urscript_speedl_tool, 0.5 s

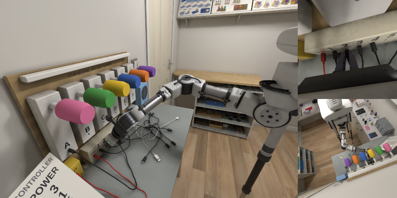R -222 504 522, -56 79 25, 40 0 92, 12. Base. Camera 1391, -1 43 90, 100 2 0

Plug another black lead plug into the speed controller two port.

speedl(in_tool([0.010, 0.000, 0.009, 0.00, 0.00, 0.00]), a=5)
rq_move(255)
set_base([0.000, 0.000, 0.000])
